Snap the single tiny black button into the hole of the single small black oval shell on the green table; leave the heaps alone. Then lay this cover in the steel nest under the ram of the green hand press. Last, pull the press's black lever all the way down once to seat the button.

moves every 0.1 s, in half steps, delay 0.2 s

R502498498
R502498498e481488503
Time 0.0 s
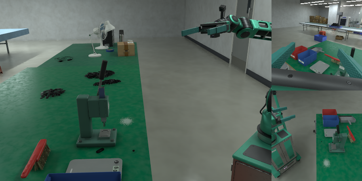C520 R563532520424507435436510576128e718544573

Re484466486
Re484448469
Re478444467
R502496498e474444466
Re470446470
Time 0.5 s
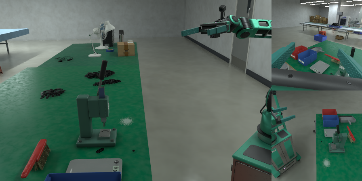C520 R563533520424507435436510576128e719534564

Re466446469
Re462448470
Re458448472
Re453450473
Re449452475
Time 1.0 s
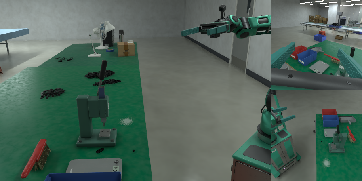C520 R563532520424507435436510576128e717522553

Re445454476
R501498496503500505500
R497498495511500510500
R489502492526498518500
R478508487542498528500
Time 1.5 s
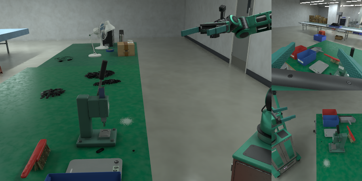C520 R562533520424507436436506577128e709510540

R468514483561498541500
R462518481572498549500
R457526478580496552500
R455532475584494552500
R455534474582494550500
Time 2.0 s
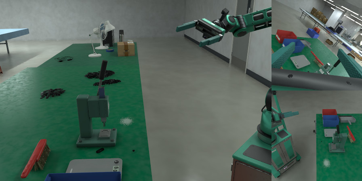C520 R553537516422514440443445561128e701503534

R456538472584494548500
R458542472584492546500
R459546472586492546500
R459548472587490545500
R461552474587490541500
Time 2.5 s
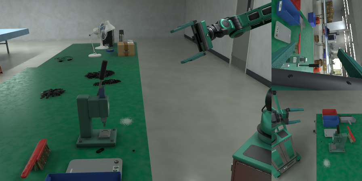C520 R540549510418523448475403498128e688495524

R461554472589488539500
R465554473590488537500
R465556473590486533500
R467558475591486529500
R469558475591484527500
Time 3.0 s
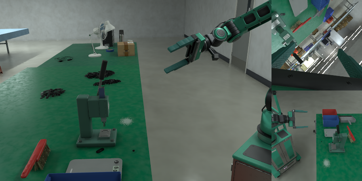C520 R530562505414530459507426433128e679492516

R471558476591484525500
R469560475596482522500
R473560478596482518500
R473560478595480513500
R475560476595478511500
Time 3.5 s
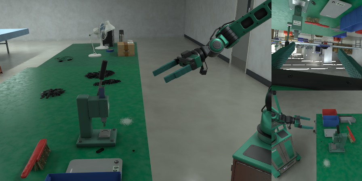C520 R521579500411539475531510405128e666489507

R477560477594478507500
R477560477592478503500
R477558477591476499500
R477558477592476495500
R479560477592474491500e408518392
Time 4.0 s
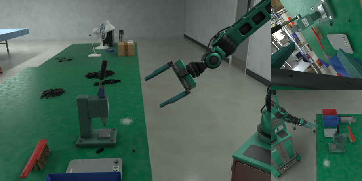C520 R514595495412548493545576453128e651488494

R477564475593472487500
R479560477589472482500
R477564477588470478500
R477566477586468474500
R475572478585466470500
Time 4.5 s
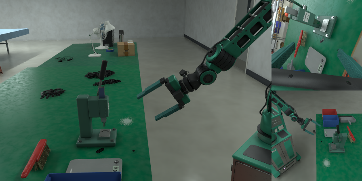C520 R508610490418556512557579525128e637491475

R472574482581466467500e406566404
R468576485576466464500e397564441
R467574491563470466500e396562463
R470566496546478474500e410560465
R478552499529486484500
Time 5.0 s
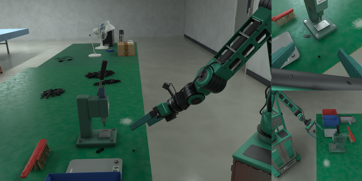C520 R499631486430563532553516584128e615506450

R486532500513494492500
R494516501505498497500
hold
R500498498
hold
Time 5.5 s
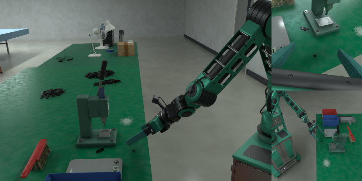C520 R495639486433564537548500588128e607513444

hold
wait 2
R503496496
hold
R503496496
hold
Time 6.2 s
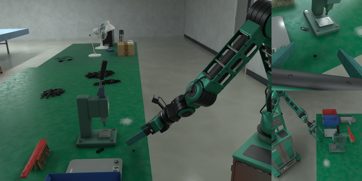C520 R495639486433564536548500588128e607513444

hold
R500504498500500500460
R500510500500500500460
R498522502500500500460
R495530503500500500460
R494536503502500500460
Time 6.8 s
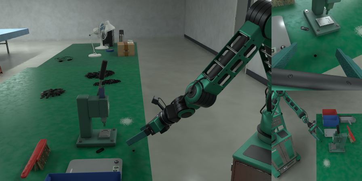C520 R495641486433565536548500588088e606514444

R492538503500500500460
R494538503500500500471
R493536507
R495532503
R495526503
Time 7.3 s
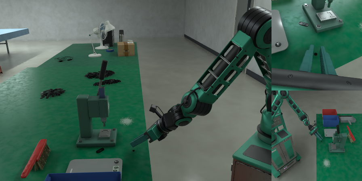C520 R493651488433564536548500588019e598521440

R496518499
R496514501
R500510500
R500506500
hold
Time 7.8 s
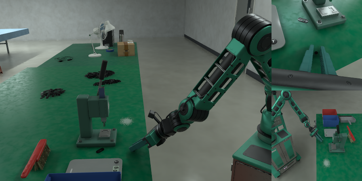C520 R492656489433564537548500588019e595525439

hold
hold
R503498496500500500495
hold
hold
hold
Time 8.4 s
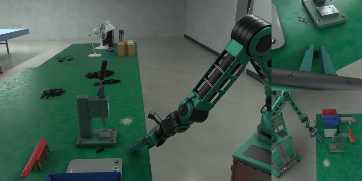C520 R492657488433565536548500588019e594526439

hold
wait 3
R500498500500500500496
hold
R502498498
hold
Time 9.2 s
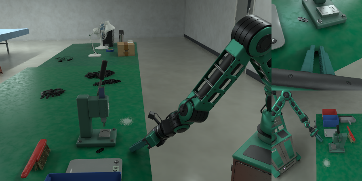C520 R491657489433565536548500588014e594526439

hold
hold
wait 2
R494490497500502500500
R484482496500506500500
R466478495500512500500
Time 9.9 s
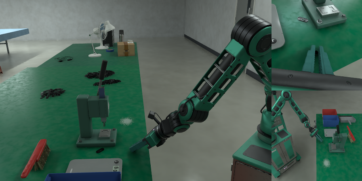C520 R492657489433565536548500588011e594526439

R449478493502516500500
R432484493502518500500
R422490491500520500500
R430498496500516502500
R448500499500512502500
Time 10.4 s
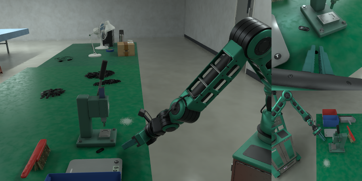C520 R479652487438565544558500581011e590531437

R468502499
R482500499
R494500501
R498496500
hold
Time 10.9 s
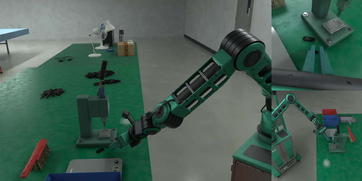C520 R469653487441564549564500577011e585537437

hold
R494498499
R486498500
R473498502
R461498505
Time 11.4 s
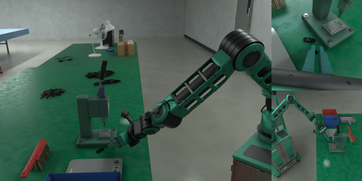C520 R468653487441564549564500577011e585537437

R453498505
R452498507
R461500507
R471502506
R483500504
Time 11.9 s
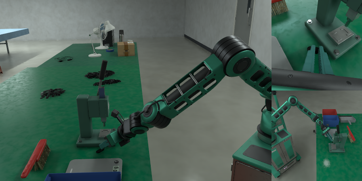C520 R456653489441564549564500577011e578543439

R492500503
hold
hold
hold
R502502498
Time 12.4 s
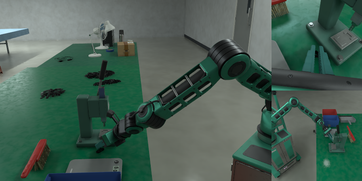C520 R453654490441564549564500577011e577544440

R502506498
R502510498
R502508498
R500506498
R500504498
hold
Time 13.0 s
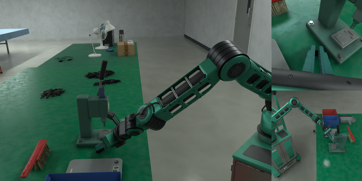C520 R454656490441564549564500577011e576546440

R502500498500500500505
hold
hold
hold
hold
hold
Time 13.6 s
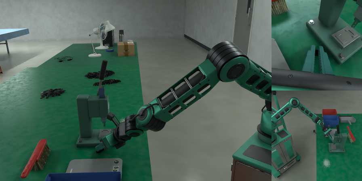C520 R453656490441564549564500577016e576546440

hold
R502496500
R502492500
R500488500
R500486498
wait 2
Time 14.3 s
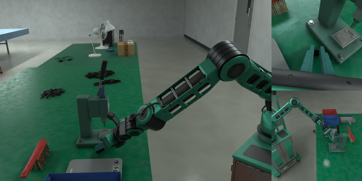C520 R453655490441564549564500577016e576545440

hold
hold
R502498498500500500484
hold
hold
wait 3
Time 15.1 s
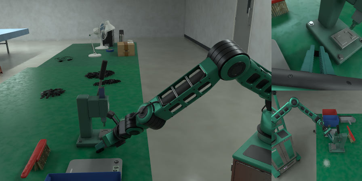C520 R453655490441565549564500577000e576545440

hold
R500502498
R500506498
R500508498
R502504500
R502504500
R502506498
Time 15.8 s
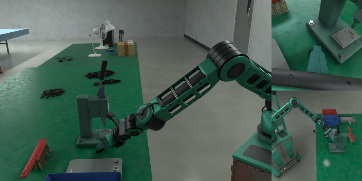C520 R453656490441564549564500577000e576546440

R502508498
hold
hold
R502504498
R505502497
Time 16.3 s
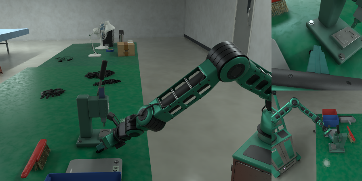C520 R453656490441564549564501577000e576546440

R509502493
R514502490
R516502486
R516500486
R516498486
R514498490
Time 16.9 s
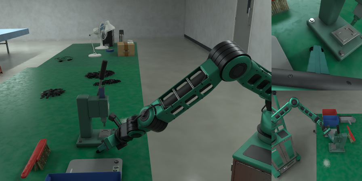C520 R456657488441564549564500577000e577545439

R511494491
R507490495
R505486497
R502488498502500500540
R502492498502500500540
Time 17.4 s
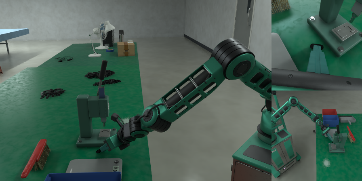C520 R458655486441564548564500577000e579544438

R500496498500500500540
R500498500500500500540
R502498500500500500533
R502498498
hold
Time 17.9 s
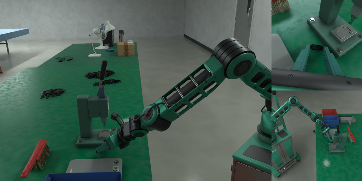C520 R458654487441564549564500577052e579543438

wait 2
R502498498500500500460
R502498498500500500460
R502498498500500500460
hold
R500498498500500500478
hold
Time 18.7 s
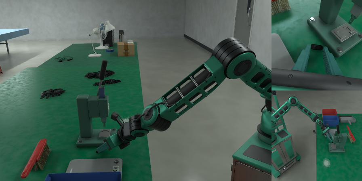C520 R458654486441564549564500577012e579543438

hold
hold
hold
hold
R500498502
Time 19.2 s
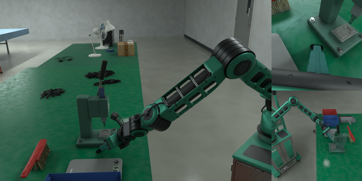C520 R458654486441565549564500577000e579543438

R493498505498500498500
R484498514497500495500
R473498520493500491500
R468502524491500491500
R471506520493500491500
R480508513495500495500
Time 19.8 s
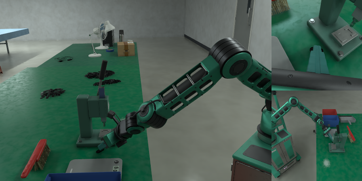C520 R455655489443568547564500577000e577543441

R491508507496500497500
R500506500
hold
hold
R505498497
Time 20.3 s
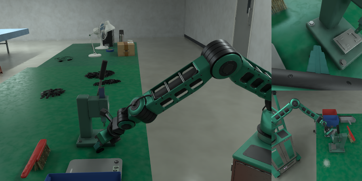C520 R450657492447572544564500577000e572546446

R509498493
R512498490
R514496488
R516498486
R516498486
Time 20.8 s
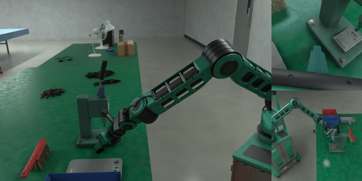C520 R451657491446572544564500577000e574545445

R514498488
R511496491
R509492493502500500500
R509488493504500503500
R511486491505500507500
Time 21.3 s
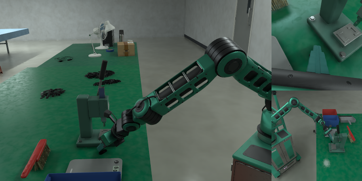C520 R455657489446572544564500577000e576543444

R513486492505500507500
R513492492505500507500
R509494495505500505540
R506498497504500503540
R502498500500500500540
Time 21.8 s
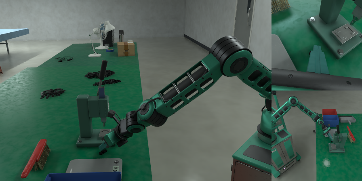C520 R457654487443568547564500577000e578542440

R502498498500500500540
R500496498500500500524
hold
R502498500
hold
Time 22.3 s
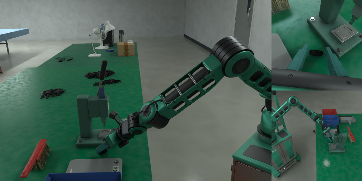C520 R457654487443567547564500577052e579542439

hold
hold
R500500500
R498504502
R498508502
R500508500
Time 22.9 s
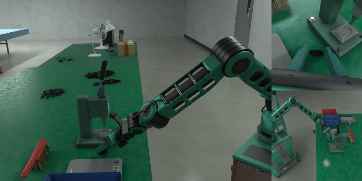C520 R457655487443567547564500577052e578543440

hold
R502502500
hold
hold
hold
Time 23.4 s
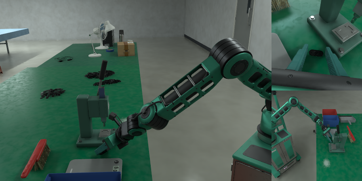C520 R457656487443567547564500577052e578544440

R503500496
R503500496500500500497
hold
hold
R500498498500500500497
hold
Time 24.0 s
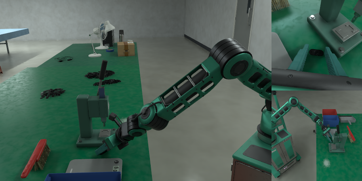C520 R457657487443567547564500577049e578544439

R502498498500500500497
hold
R502498498500500500497
hold
hold
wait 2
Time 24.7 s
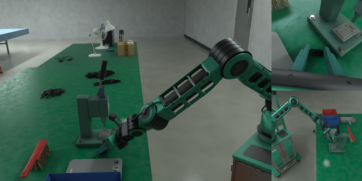C520 R457657487443567547564500577043e578544439

R504488501500498502500
R510476501500494502500
R521458509500486500500
R532446519500480500500
R543442536500470500500
R550448547500462500500
R553454566500456500500
